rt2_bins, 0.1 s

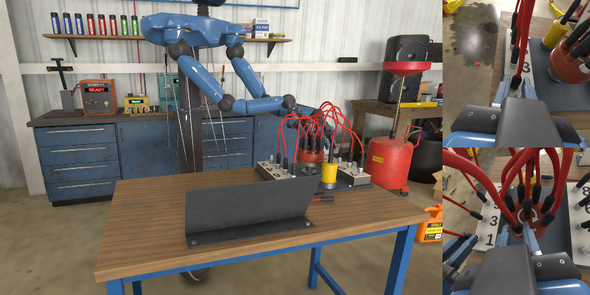R 684 86 171, 69 -19 -70, -27 -96 0, 28. L 738 228 107, 64 -51 -57, -62 -78 1, 27. Base. Camera 1274 -1110 515, -67 68 -30, 71 70 0

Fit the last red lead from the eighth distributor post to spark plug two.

0 122 130 134 128 128 128 180 123 132 134 128 128 128 182 128 128 128
